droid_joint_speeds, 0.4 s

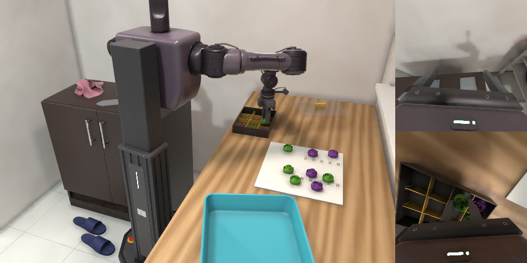R joints 85 53 -105 92 -71 -4 -1, 487 -292 59, 0 0 -100, -77 -64 0, 33. L joints 11 -2 7 119 40 -79 -50, 571 345 233, 73 18 -66, 8 -98 -18, 110. Torso joints 738. Base. Camera -956 -776 809, 75 46 -48, 51 -86 -2

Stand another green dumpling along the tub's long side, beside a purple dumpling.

[-0.06, -0.03, -0.02, -0.05, 0.07, -0.02, -0.02, 0.71, 0.00, 0.00, 0.00, 0.00, 0.00, 0.00, 0.00, 0.00, 0.000, 0.000, 0.000, 0.000]
